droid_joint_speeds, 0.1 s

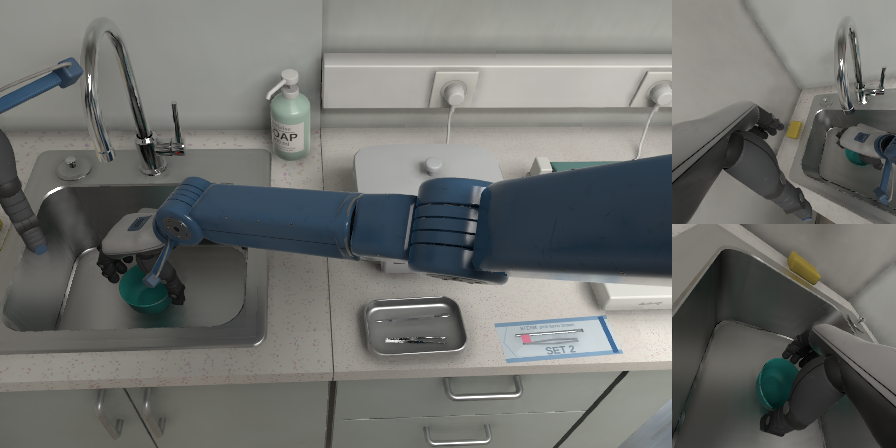R joints 38 13 -44 44 36 -33 -1, 878 -156 793, 1 1 -100, 94 34 1, 115, tips 21 -2 176, 30 134 178, 6 134 178, -18 135 173, -39 136 152. L joints 46 9 -43 90 12 -90 42, 834 -4 1173, 0 0 -100, -100 0 0, 136, tips 21 15 175, 30 -148 177, 6 -149 178, -18 -150 173, -40 -147 146. Torso joints 659. Camera 225 90 1714, 41 -50 -76, -74 -67 4

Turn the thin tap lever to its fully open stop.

[-0.16, 0.32, 0.11, 0.90, -0.24, -0.54, 0.47, 0.13, 0.000, 0.024, 0.000, 0.000, -0.024, 0.000, 0.000, -0.022, 0.000, 0.000, -0.021, 0.000, 0.001, -0.024, 0.009, 0.00, 0.00, 0.00, 0.01, 0.00, 0.00, 0.00, 0.00, 0.000, 0.000, 0.000, 0.000, 0.000, 0.000, 0.000, 0.000, 0.000, 0.000, 0.000, 0.000, 0.000, 0.000, 0.000, -0.001]
